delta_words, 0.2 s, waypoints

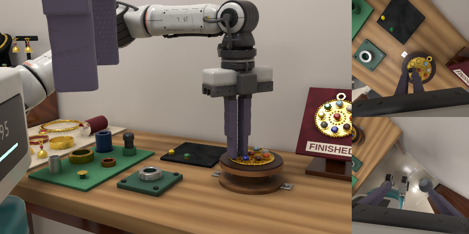R -63 28 301, 0 100 0, 5 0 -100, 128. L 115 261 749, 0 100 0, 94 0 34, 12. Base. Camera 331, -1 24 97, 100 3 0

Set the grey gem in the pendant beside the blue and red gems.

R right 1 L down 3 tipaway 0 open 15 B500500500
